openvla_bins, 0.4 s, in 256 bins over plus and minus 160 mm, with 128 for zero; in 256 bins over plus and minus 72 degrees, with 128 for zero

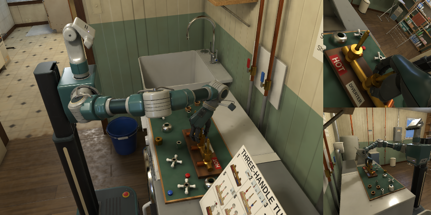R 176 134 1234, 6 83 55, -81 36 -46, 31, tips 13 24 124, 24 69 125, 6 69 125, -10 42 56, -22 41 51. Base. Camera 903, -6 -83 -55

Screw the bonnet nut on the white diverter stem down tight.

128 128 128 128 121 123 98 128 121 129 128 133 129 128 133 129 128 128 128 128 127 129 128 128 128
